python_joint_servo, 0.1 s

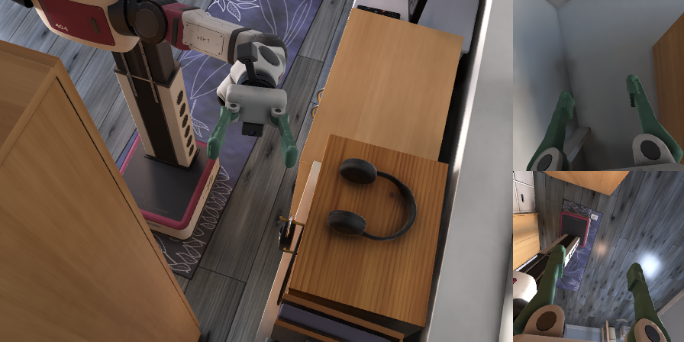R joints 13 133 119 -45 82 -155, 271 -287 432, 0 0 -100, 0 -100 0, 100. L joints 36 96 85 32 -23 -122, 488 578 772, 89 26 39, 25 -97 8, 86. Torso joints 931. Camera 791 679 1374, -41 -13 -90, -32 95 1
right.servo_j([0.229, 2.330, 2.080, -0.790, 1.429, -2.710])
right.gripper.move(0.100)
left.servo_j([0.627, 1.677, 1.486, 0.559, -0.405, -2.126])
left.gripper.move(0.086)
torso.move(0.931)

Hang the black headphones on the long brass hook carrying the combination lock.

right.servo_j([0.230, 2.328, 2.081, -0.791, 1.431, -2.709])
left.servo_j([0.682, 1.621, 1.457, 0.591, -0.680, -2.117])
left.gripper.move(0.082)
